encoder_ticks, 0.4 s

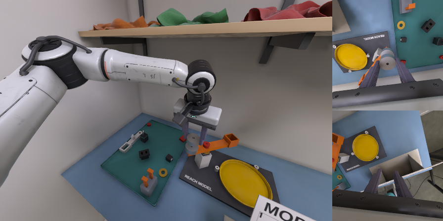R joints 142 64 -108 115 -57 108 -87, 334 -299 324, 0 0 -100, -65 -76 1, 40. L joints 115 19 -102 98 -80 78 65, 479 26 209, 24 -5 -97, 21 98 0, 50. Torso joints 339. Base. Camera 155 29 530, 80 27 -54, 32 -95 0
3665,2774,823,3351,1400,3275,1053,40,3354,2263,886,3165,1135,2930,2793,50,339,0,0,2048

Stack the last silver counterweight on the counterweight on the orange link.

3665,2775,823,3351,1400,3275,1053,40,3348,2262,881,3169,1126,2924,2802,40,340,0,0,2048
